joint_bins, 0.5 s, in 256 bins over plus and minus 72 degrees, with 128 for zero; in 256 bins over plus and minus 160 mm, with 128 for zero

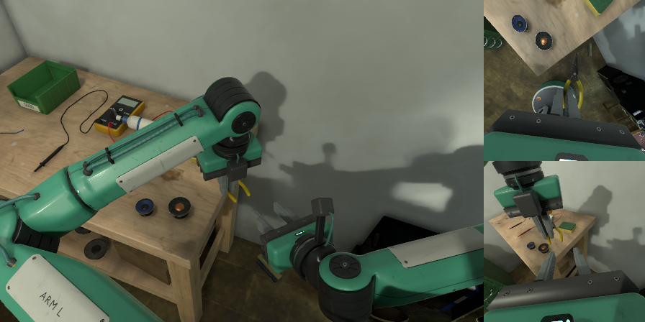R joints 91 -14 -97 109 -157 75 -89, 406 320 193, 63 65 -42, 72 -69 0, 37. L joints 55 77 -39 122 93 -108 87, 440 415 181, 0 -1 -100, 70 -72 1, 6. Torso joints 562. Camera 68 290 707, 64 17 -75, 34 -94 7

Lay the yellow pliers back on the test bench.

131 131 132 142 131 138 131 255 113 157 124 110 132 153 57 0 127
